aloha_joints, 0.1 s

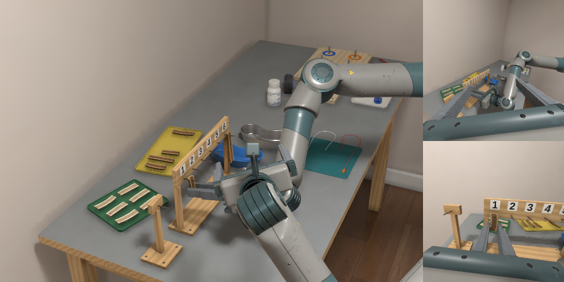R joints 96 -10 -125 81 -152 90 -50, 791 90 143, 96 -21 -21, -23 -97 -8, 21. L joints 51 47 -5 99 -65 85 -17, 604 275 383, 24 -93 -27, -92 -30 24, 128. Torso joints 641. Base. Camera 426 1259 1051, 22 -82 -53, -97 -23 -4
[0.898, 0.812, -0.085, 1.730, -1.129, 1.485, -0.299, 1.00, 1.683, -0.182, -2.188, 1.419, -2.654, 1.564, -0.867, 0.16, 0.641, 0.000, 0.000, 0.000]

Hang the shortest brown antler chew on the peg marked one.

[0.898, 0.812, -0.085, 1.730, -1.129, 1.485, -0.299, 1.00, 1.680, -0.178, -2.192, 1.395, -2.658, 1.538, -0.875, 0.14, 0.641, 0.000, 0.000, 0.000]
